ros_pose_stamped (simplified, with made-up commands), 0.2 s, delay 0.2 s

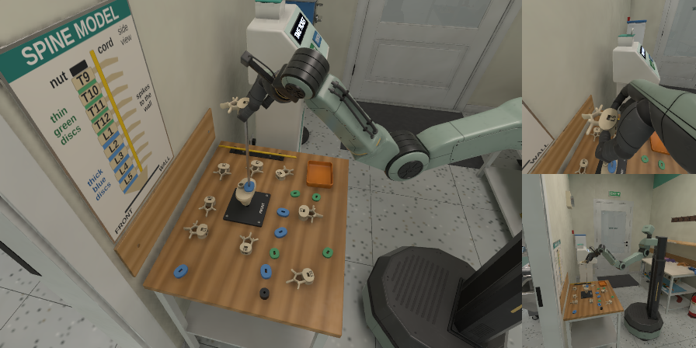R 752 382 417, 56 23 -79, 40 -92 2, 30, tips 22 23 132, 22 90 133, 8 54 76, -14 52 67. Base. Camera 332 884 825, 42 -57 -71, -81 -59 -1
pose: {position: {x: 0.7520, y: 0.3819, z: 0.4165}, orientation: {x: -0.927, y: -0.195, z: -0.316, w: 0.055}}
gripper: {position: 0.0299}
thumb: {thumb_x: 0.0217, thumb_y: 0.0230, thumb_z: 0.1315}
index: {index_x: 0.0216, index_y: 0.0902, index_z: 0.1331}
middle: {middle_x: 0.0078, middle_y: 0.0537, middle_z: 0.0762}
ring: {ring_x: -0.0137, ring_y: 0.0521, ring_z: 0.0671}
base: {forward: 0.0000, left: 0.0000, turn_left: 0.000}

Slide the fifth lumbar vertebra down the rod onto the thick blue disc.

pose: {position: {x: 0.7518, y: 0.3821, z: 0.3529}, orientation: {x: -0.927, y: -0.195, z: -0.316, w: 0.055}}
gripper: {position: 0.0149}
thumb: {thumb_x: 0.0229, thumb_y: 0.0303, thumb_z: 0.1304}
index: {index_x: 0.0223, index_y: 0.0827, index_z: 0.1314}
middle: {middle_x: 0.0078, middle_y: 0.0532, middle_z: 0.0765}
ring: {ring_x: -0.0136, ring_y: 0.0522, ring_z: 0.0671}
base: {forward: -0.0003, left: 0.0000, turn_left: 0.000}
